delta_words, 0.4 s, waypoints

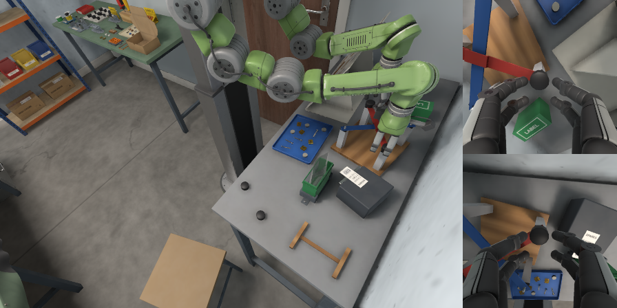R 371 678 498, 0 100 0, -56 0 -83, 38, tips 18 -27 147, 18 27 147, -18 26 146, -18 -27 147. L 421 678 706, 0 100 0, -22 0 97, 38, tips 19 27 147, 18 -27 147, -18 -26 146, -18 26 147. Base. Camera 817, -14 78 61, 98 18 0

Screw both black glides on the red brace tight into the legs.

R left 3 up 1 near 15 ccw 51 close 1t500500500i500500500m500500500r500500500 L left 8 away 12 ccw 50 open 1t500500500i500500500m500501500r500500499 B500500500
